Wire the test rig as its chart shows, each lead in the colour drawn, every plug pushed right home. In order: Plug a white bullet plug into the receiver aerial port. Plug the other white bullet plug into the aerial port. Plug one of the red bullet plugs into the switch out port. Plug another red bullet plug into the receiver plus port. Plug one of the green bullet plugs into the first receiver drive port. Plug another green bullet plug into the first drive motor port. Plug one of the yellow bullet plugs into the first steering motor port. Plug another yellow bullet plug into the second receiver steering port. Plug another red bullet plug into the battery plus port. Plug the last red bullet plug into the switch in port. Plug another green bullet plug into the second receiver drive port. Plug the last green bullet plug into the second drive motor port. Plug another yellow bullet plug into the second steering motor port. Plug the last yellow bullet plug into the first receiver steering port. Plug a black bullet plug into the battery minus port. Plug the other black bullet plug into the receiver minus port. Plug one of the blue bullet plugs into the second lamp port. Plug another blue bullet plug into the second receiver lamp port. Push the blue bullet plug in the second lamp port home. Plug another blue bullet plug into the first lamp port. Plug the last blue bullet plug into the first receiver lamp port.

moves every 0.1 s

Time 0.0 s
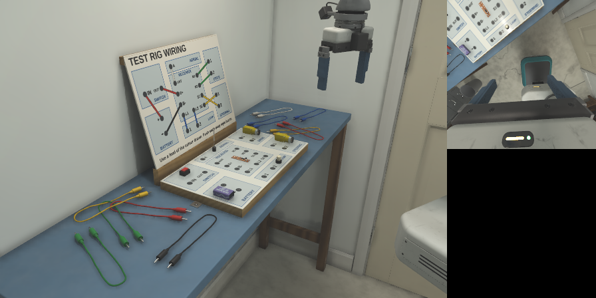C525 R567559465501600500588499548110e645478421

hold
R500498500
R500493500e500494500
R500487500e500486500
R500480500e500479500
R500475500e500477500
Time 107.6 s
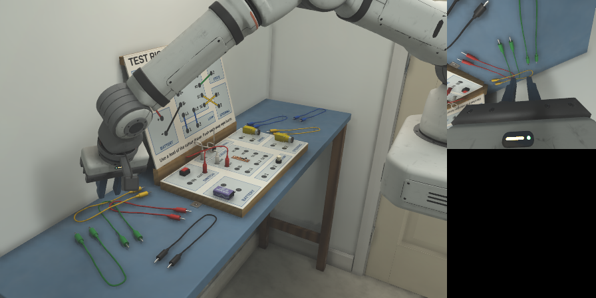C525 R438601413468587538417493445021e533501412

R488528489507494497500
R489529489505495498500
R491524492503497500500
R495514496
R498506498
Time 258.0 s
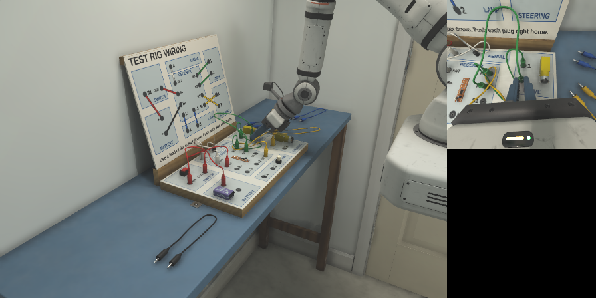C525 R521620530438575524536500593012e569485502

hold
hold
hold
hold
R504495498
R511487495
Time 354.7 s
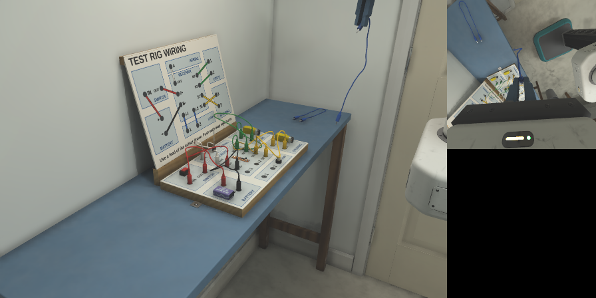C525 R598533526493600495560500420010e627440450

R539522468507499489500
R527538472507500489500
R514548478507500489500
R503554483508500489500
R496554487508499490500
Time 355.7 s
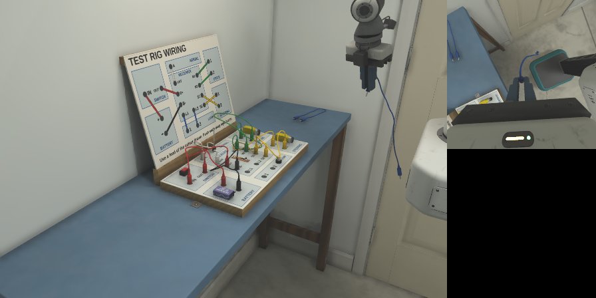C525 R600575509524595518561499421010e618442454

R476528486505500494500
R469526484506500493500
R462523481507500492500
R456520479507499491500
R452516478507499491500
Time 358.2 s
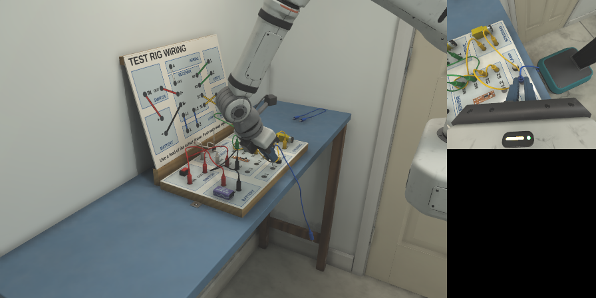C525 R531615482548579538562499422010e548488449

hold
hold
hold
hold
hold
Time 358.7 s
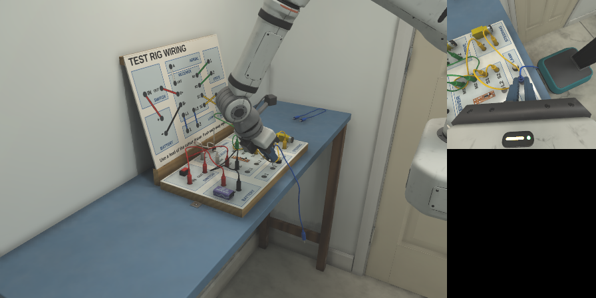C525 R531615482548579538562499422010e548488449

hold
hold
hold
hold
hold
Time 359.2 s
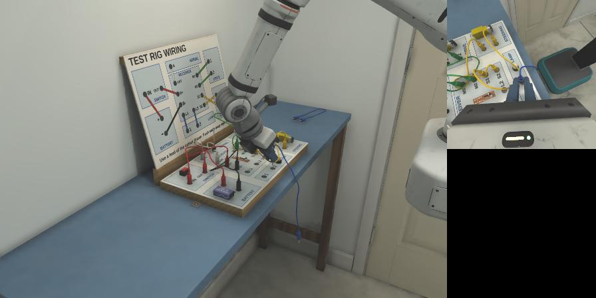C525 R531615482548579538562499422010e548488449

hold
hold
hold
hold
hold
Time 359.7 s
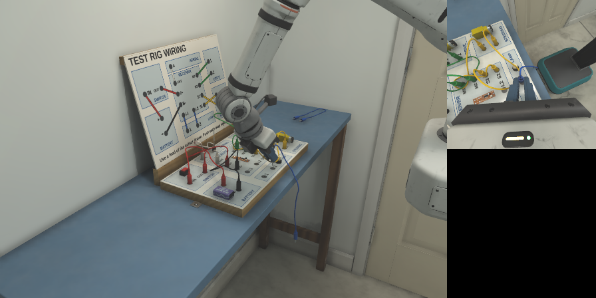C525 R531615482548579538562499422010e548488449

hold
hold
hold
hold
hold
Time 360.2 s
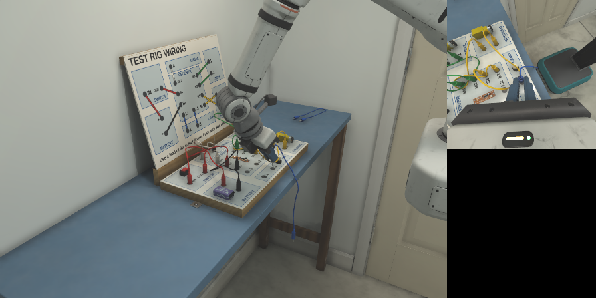C525 R531615482548579538562499422010e548488449

hold
hold
hold
hold
hold
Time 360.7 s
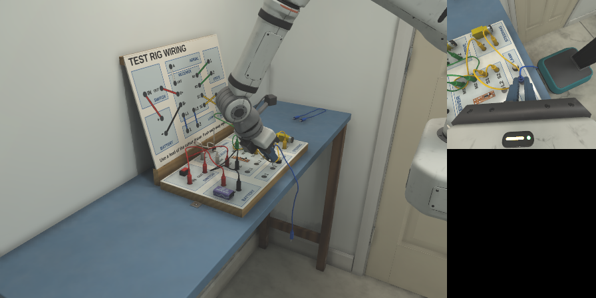C525 R531615482548579538562499422010e548488449

hold
hold
hold
hold
hold
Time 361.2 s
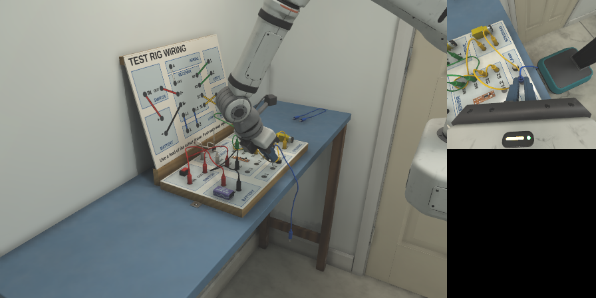C525 R531615482548579538562499422010e548488449

hold
hold
hold
hold
hold
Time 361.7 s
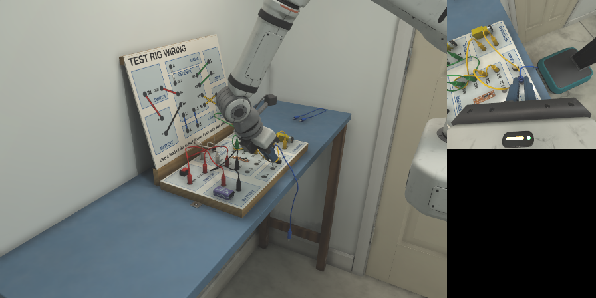C525 R531615482548579538562499422010e548488449

hold
hold
hold
R501502500
R502505500
R502506500
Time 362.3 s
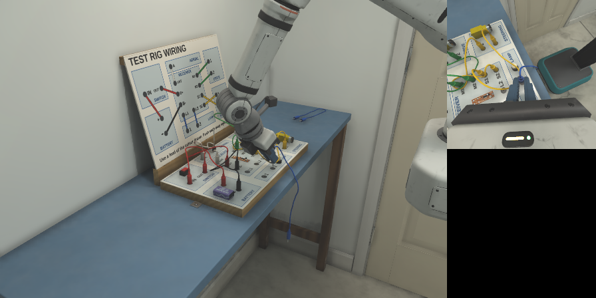C525 R532616482548579538562499422010e548489449

R501505500
R500504500
R500504500
R500504500
R500504500
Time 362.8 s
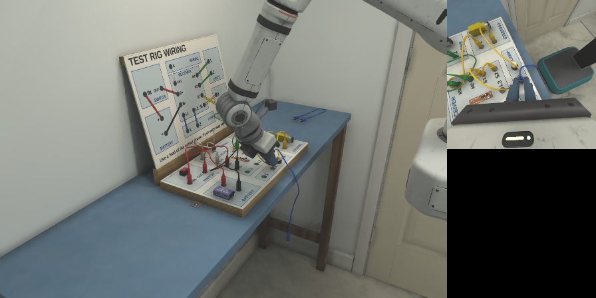C525 R532618482548579538562500422010e547490450

R500503500
hold
hold
hold
R500504500
R500508500
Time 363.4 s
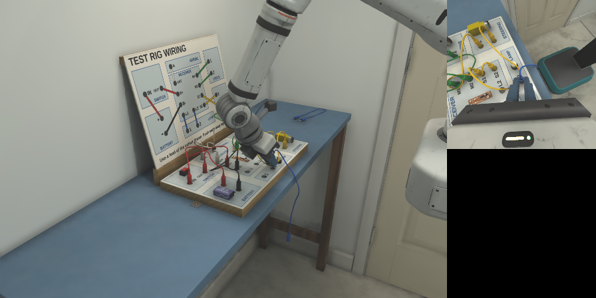C525 R531619482548579538562499422010e547491450

R500511500
R500512500
R500510500
hold
R500505501
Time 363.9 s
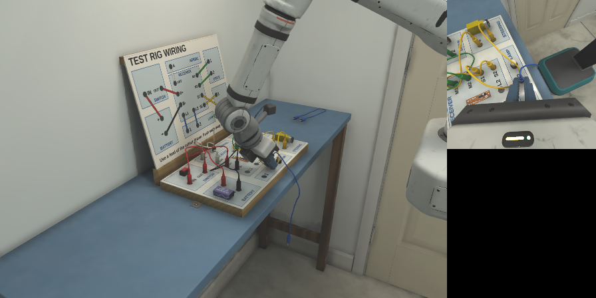C525 R531620482549578539562500422010e546493449

R500502501
R500501501
hold
hold
R500501501500500500514
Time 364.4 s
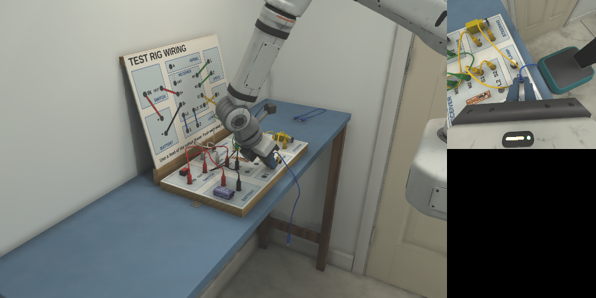C525 R531620482549579538562499422010e546492450

R500501501500500500507
hold
R500500500
hold
hold
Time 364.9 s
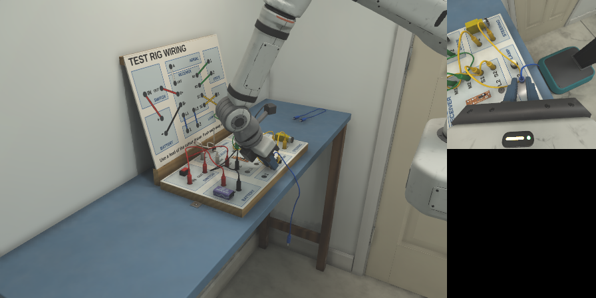C525 R531621482549579538562499422017e546493450

R500499500
R500497500
hold
hold
hold
R500500500500500500483
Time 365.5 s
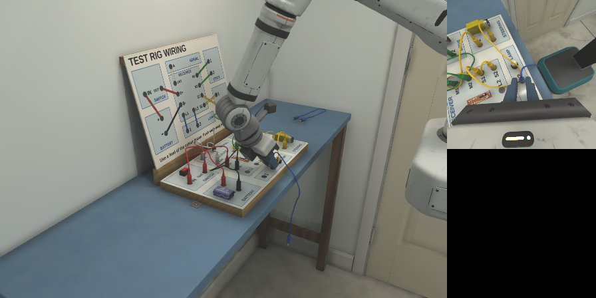C525 R531620482549579538562499422017e546492450

hold
hold
hold
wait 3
R500502500
R500505500
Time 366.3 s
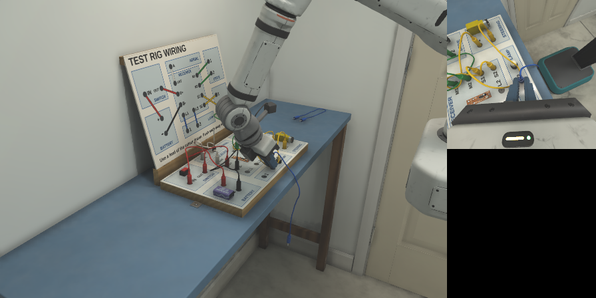C525 R531620482549579538562499422010e546492450

R500509500
hold
hold
R500505501
R500501501
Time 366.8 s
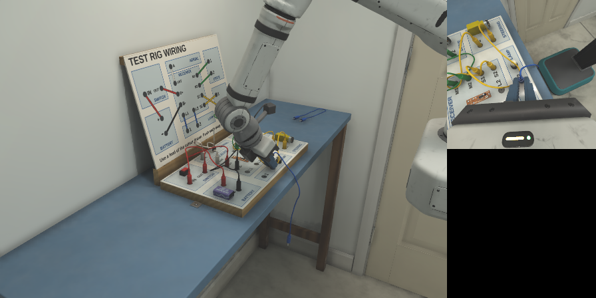C525 R531620482549578539562499422010e546493449

hold
R500501500
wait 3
R500502500
R500506500
R500510500
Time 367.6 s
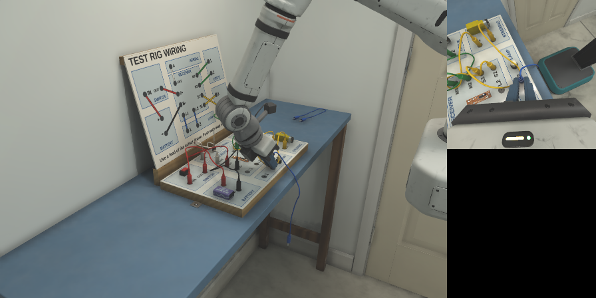C525 R531620482549578538562499422010e546492450

hold
hold
R500505501
R501501501
R501500501
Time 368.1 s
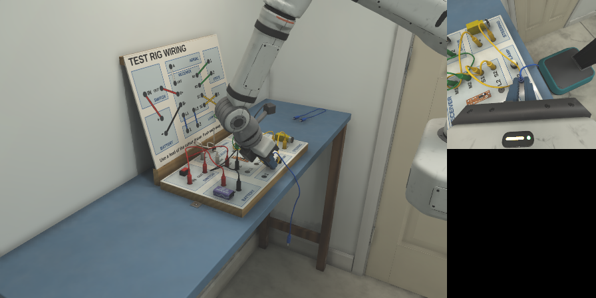C525 R531620482549578538562499422010e546493450

hold
hold
R500500501500500500515
R500500501500500500512
hold
hold
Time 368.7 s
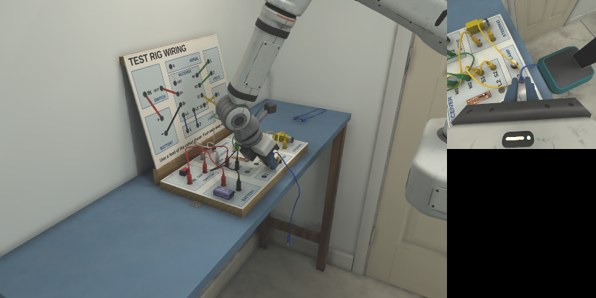C525 R531620482548579538562499422020e546492450

hold
hold
R497495497
R491487492
R489477484
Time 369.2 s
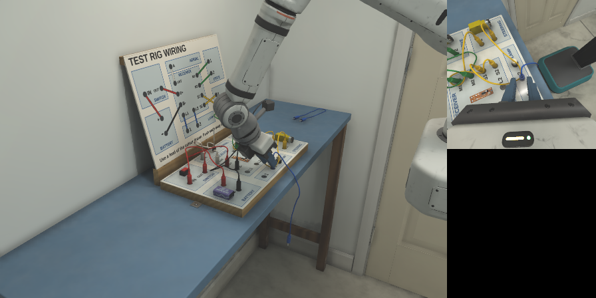C525 R529617480548579538562499422022e547491449

R493467476500499499500
R509468473495497499500
R529479476488496500500
R538492484484496501500
R529499492486497503500
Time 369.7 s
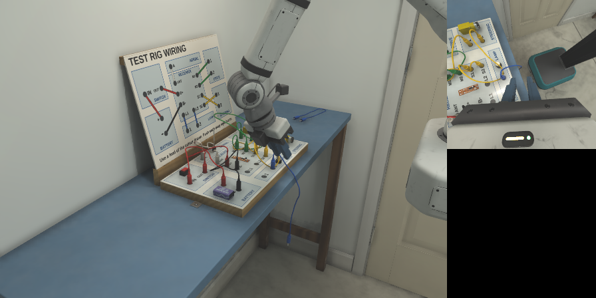C525 R538607469546584528567488426022e555477444

R518501495488498504500
R514502496490499504500
R514503496490499505500
R514505497490498506500
R513505497490498506500
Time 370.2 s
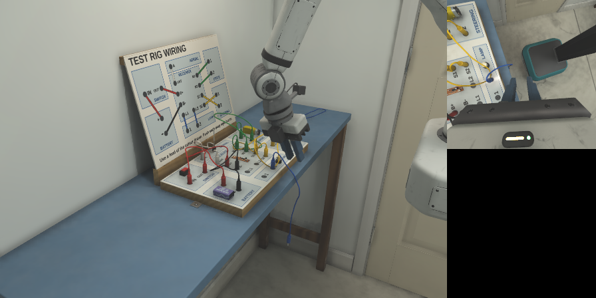C525 R545608467537592514570482431022e561471448

R513506497491498506500
R512508497492498507500
R511511497492498507500
R511513497492497508500
R510514498492497508500
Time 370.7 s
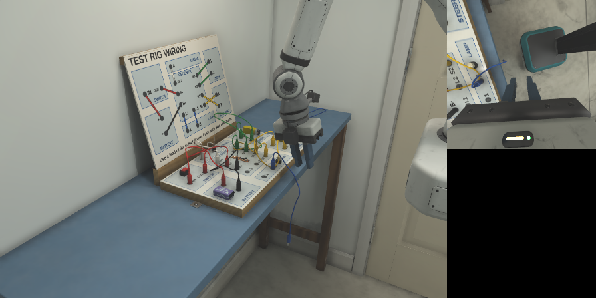C525 R551613466525597502575482437022e565469454

R510519497493495510500
R509528497494493513500
R507535498497490515500
R504538501501487515500
R501533501504487512500
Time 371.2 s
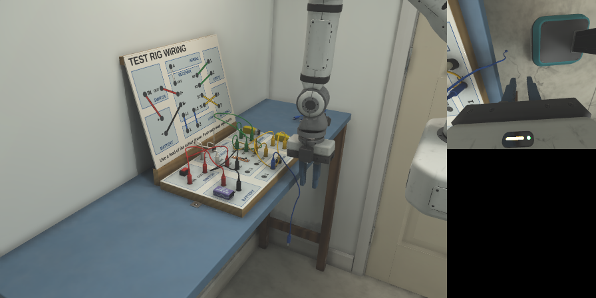C525 R554629465503600499587497451022e561476461

R500525500505488508500
R500518500506490506500
R500516501506491505500
R500516501506491504500
R500515501506491502500
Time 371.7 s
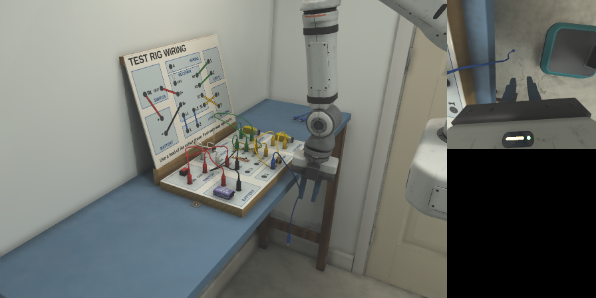C525 R554638465493599508594509467022e554486462

R500513500506491502500
R499512500506491502500
R500512500506491502500
R500512500507491501500
R500511500507492501500
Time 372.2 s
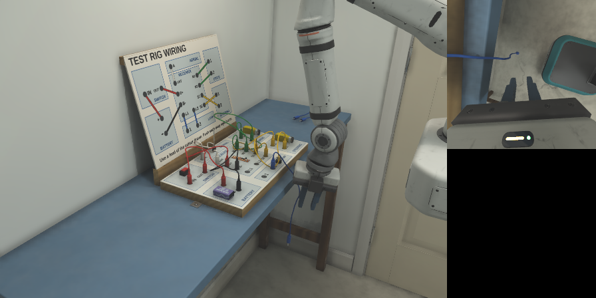C525 R554645465489598518598514483022e548494459

R500511500507492501500
R500513500508490501500
R500516500510487500500
R500518500512485499500
R500518501514484499500
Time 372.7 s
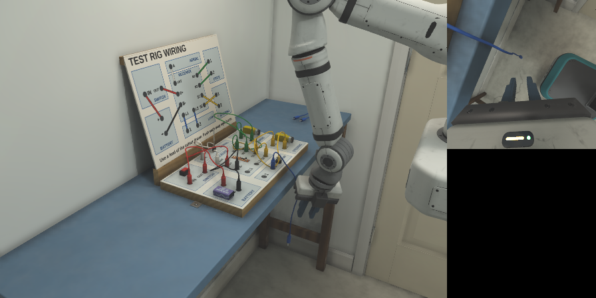C525 R554652465484594531599515506022e541505454

R500518501514483499500
R499518500514484499500
R500516500513486499500
R500514500511489499500
R500512500508491498500
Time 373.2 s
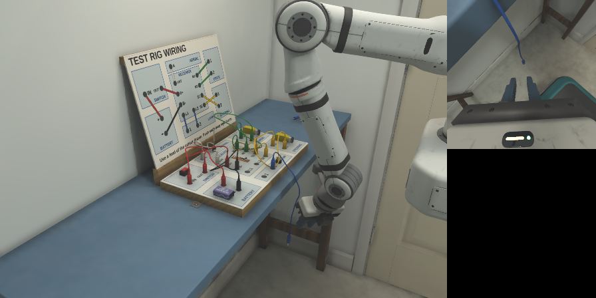C525 R554660466477586545594508532022e535522444

R500512500507492498500
R499515500508491499500
R500523500510490499500
R500526500509491499500
R501524500506495499500
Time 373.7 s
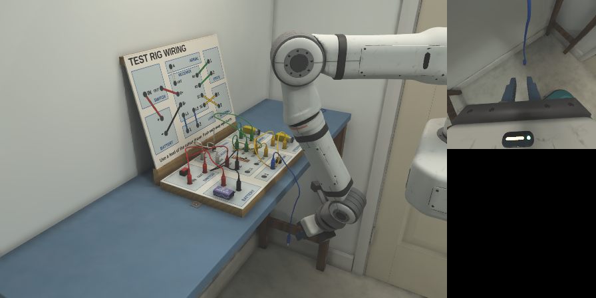C525 R553670466472580553588500547022e533537437

R500515500
R500507500501499500500
hold
hold
hold
R498506506
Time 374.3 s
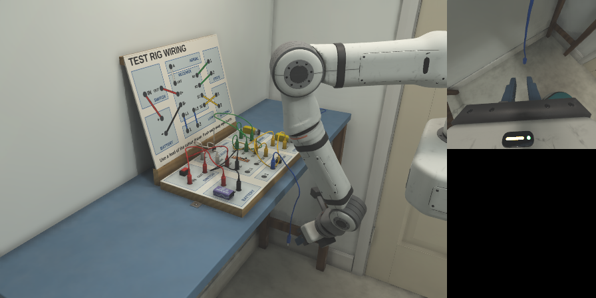C525 R553673466471579554588499548022e533542436

R496513513
R494521521501500501500
R492526526
R491524527501500501500
R491518525
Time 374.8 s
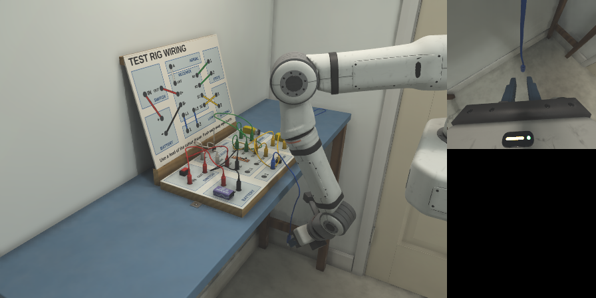C525 R550683476471578555588499548022e535550450

R492511518
R493505513
R496501507
hold
R500500500
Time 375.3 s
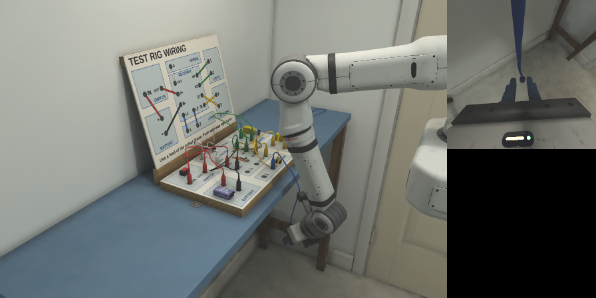C525 R548686482470578555588500548022e537552457

hold
hold
R500500500501500500478
hold
R500500500500500500500
hold
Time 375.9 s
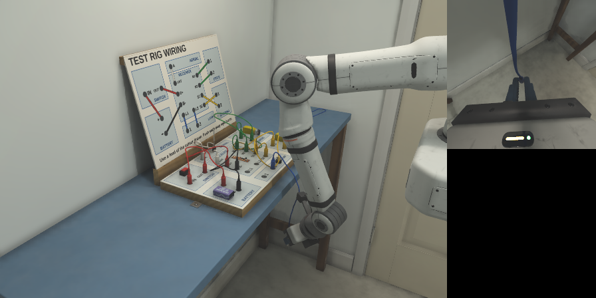C525 R547686482470578555588499548011e537552456

hold
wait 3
R501499499
R502497497
R504492493
R507486488
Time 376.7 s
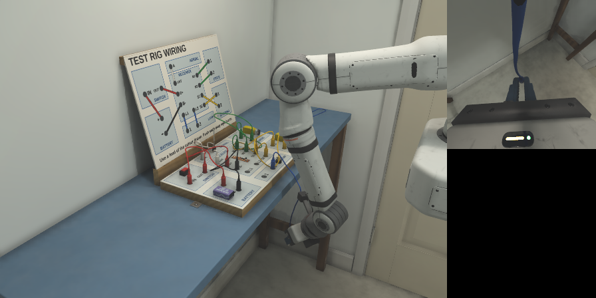C525 R548685481470578555588499548010e537551455

R508482484
R509481483
R508485487
R504492493
hold
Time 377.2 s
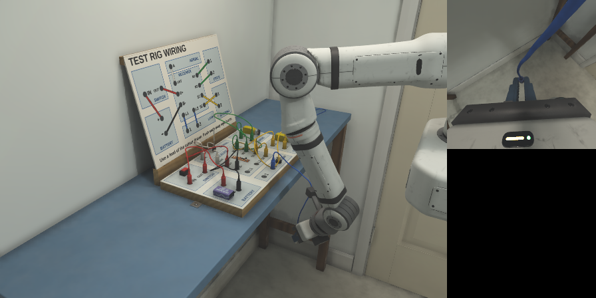C525 R552678474470578555588499548010e534546447

R500500500
hold
R501498500
R500488500
R500475500500502500500
R500459500500505500500
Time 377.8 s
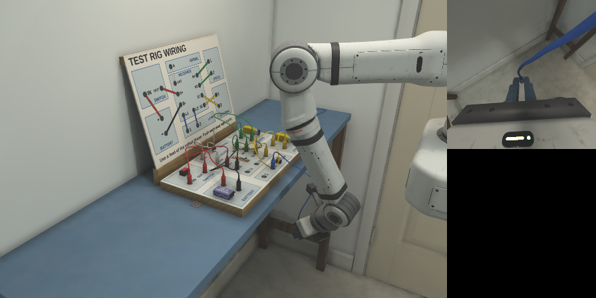C525 R552673474471578556588499547010e534541447

R501448499500509500500
R501441499500512500500
R502440499500515500500
R502440500500516500500
R501440500500516499500
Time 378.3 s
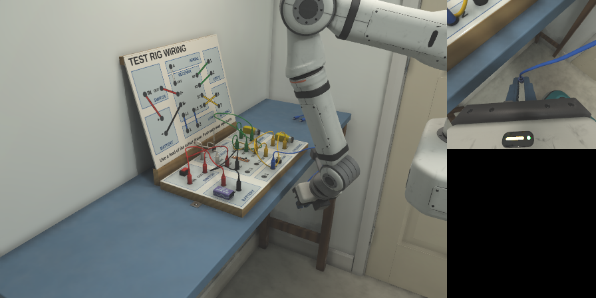C525 R552645474483578560596500528010e537510441

R500440500500516499500
R498442501500516500500
R493447503500515500500
R487453506500514500500
R479460510499513499500
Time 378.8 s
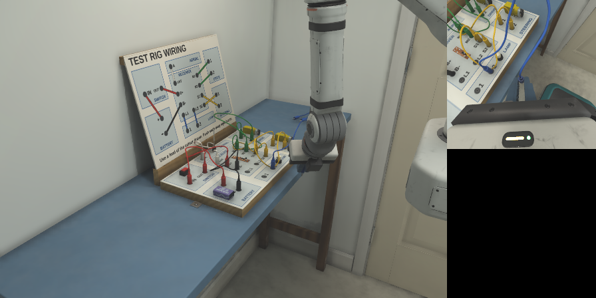C525 R550618475499578562600500503010e553479438

R472466513499513499500
R464472516500513500500
R458478519500512500500
R452486521500509500500
R452495522500505500500
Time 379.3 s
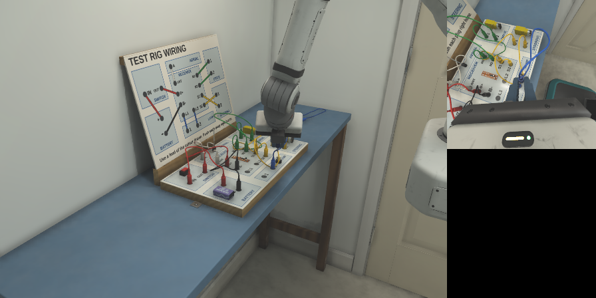C525 R532604483512579560598499482010e559472442

R463511517
R478525511
R491528504
R497522501500500500500
R500511499
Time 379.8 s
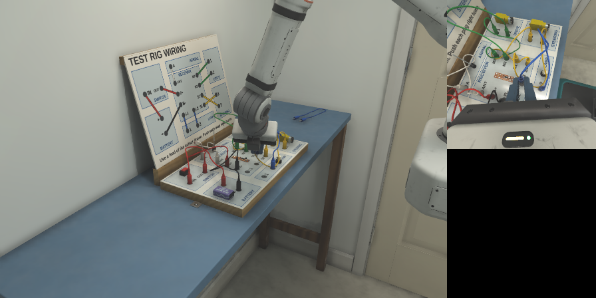C525 R521614489513579560598499480010e551483446

hold
hold
R500500500
hold
R500501500
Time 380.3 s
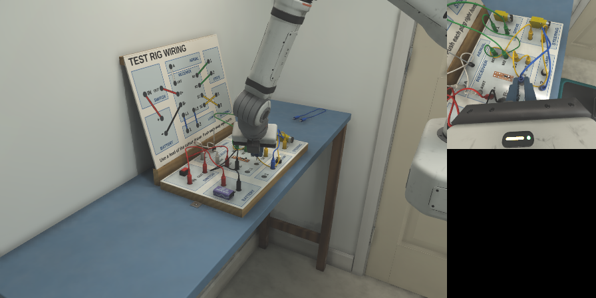C525 R521615489513579560598499480010e551483446

R500503499
R500505499
R499506499
R500506500
R500505500
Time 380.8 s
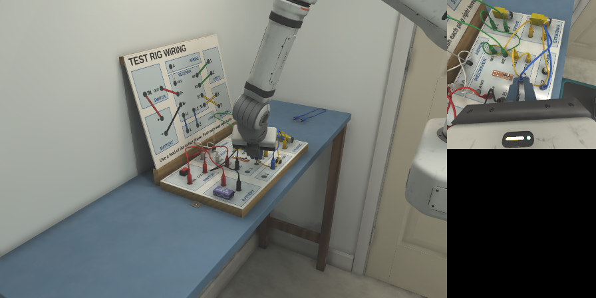C525 R521617488513579560598499480010e549485446

R500504500
R500504500
R500503500
R500502500
hold
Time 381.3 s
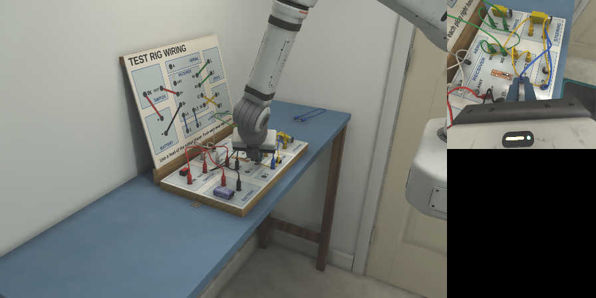C525 R521618488513579560598499480010e549487446

hold
R500503500
R500504500
R500504500
hold
hold
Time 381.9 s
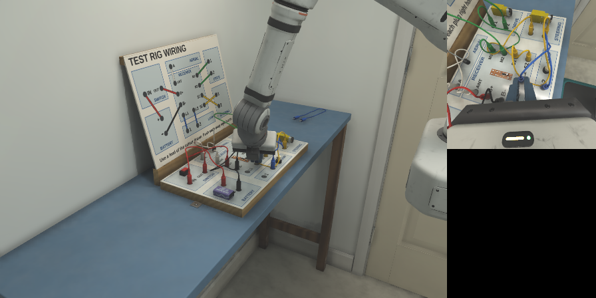C525 R521619488513579560598499480010e548487446

hold
hold
R500503500
R499506500
R499509500
R499511500
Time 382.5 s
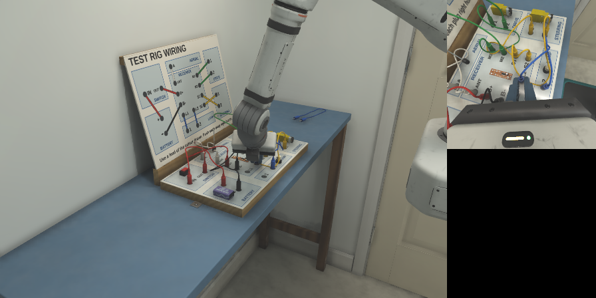C525 R521620488513578561598499480010e548488446

R499510500
R499507500
R499503500
R499500500
R499499500
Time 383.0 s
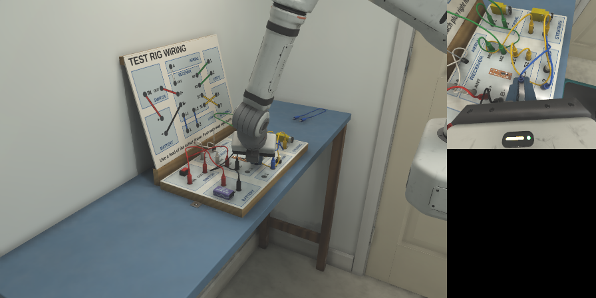C525 R521621488513578561598499480010e547489446

hold
hold
R499499500500500501515
R499499500500500501511
hold
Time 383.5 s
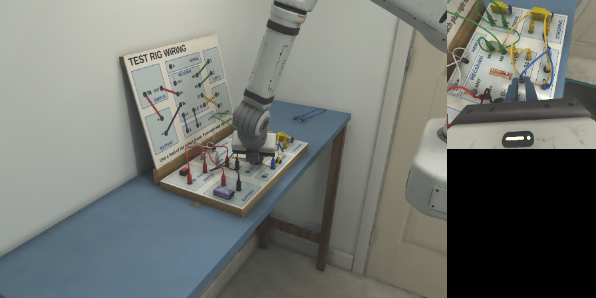C525 R520621488513579560598499480018e548488446

hold
R500496496
R499489490
R496478481
R495468473
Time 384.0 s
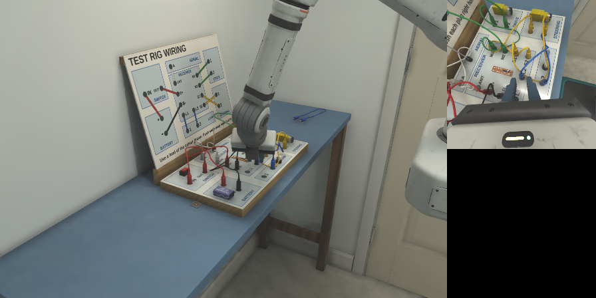C525 R519617485512579560598500480021e549485443

R495462472500503500500
R497460477501509499500
R499463487502515499500
R501468494502519499500
R507475500502521499500
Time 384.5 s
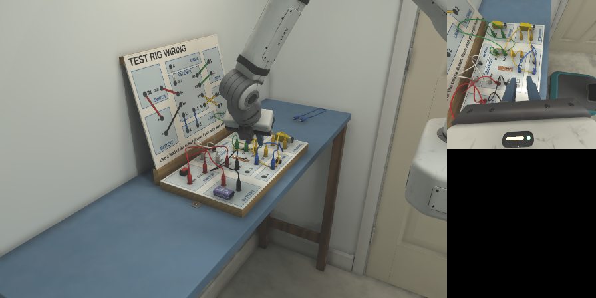C525 R518598475523578559593500464021e556475437

R515483503502521498500
R520498505502520498500
R521516506502519498500
R518530506502515499500
R512535506501508499500
